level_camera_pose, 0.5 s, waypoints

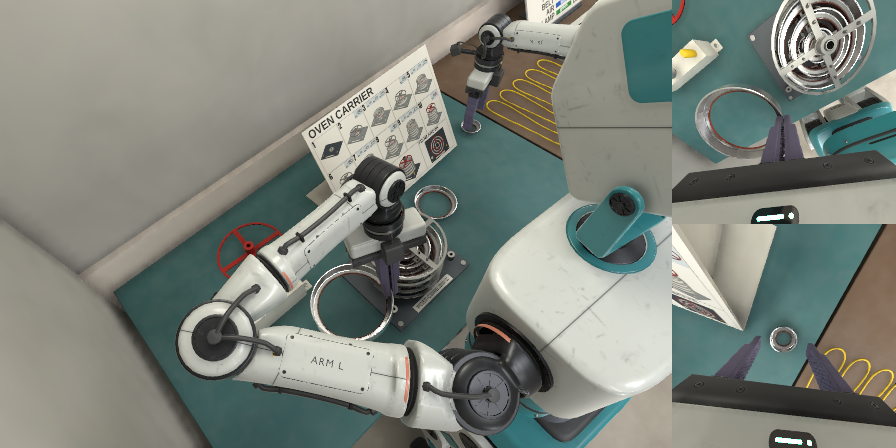R 329 843 914, 0 100 0, 53 0 85, 84. L 41 714 325, 7 98 -19, 95 0 32, 3. Base. Camera 895, -7 83 55, 100 8 0
R582711478500600500553500585084 L510679331507598481595500532003 B500500500

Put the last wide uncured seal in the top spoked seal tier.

R582711478500600500554500584084 L527665348502598480599500510000 B499500500
